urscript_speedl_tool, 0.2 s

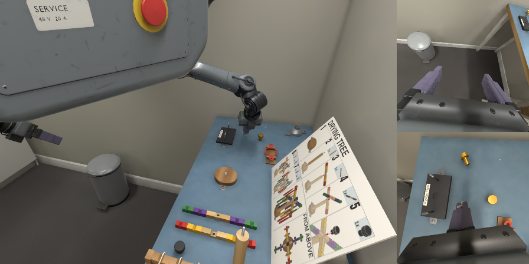R 215 516 834, 0 89 46, 100 0 0, 1. L -563 408 632, 37 77 52, 87 -11 -47, 94. Camera 587, -1 53 85, 100 3 0

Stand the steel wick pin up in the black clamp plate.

speedl(in_tool([0.100, -0.141, -0.042, -0.27, 0.00, 0.51]), a=5) # right
rq_move(255) # right
speedl(in_tool([0.000, 0.000, 0.000, 0.00, 0.00, 0.00]), a=5) # left
rq_move(0) # left
